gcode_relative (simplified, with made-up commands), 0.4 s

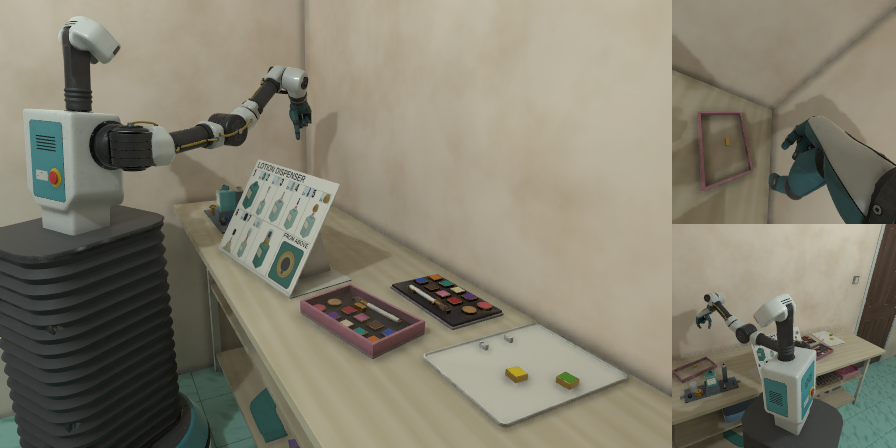R 736 -210 301, 6 -6 -100, 84 54 1, 25, tips 15 19 124, 15 75 125, 7 43 74, -10 40 66, -22 39 60. Base. Camera -769 -1240 534, 83 48 -30, 50 -87 1

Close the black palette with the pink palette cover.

G91 G1 X8.8 Y34.8 Z-75.5 A-4.8 B-5.4 C13.1 S26.9
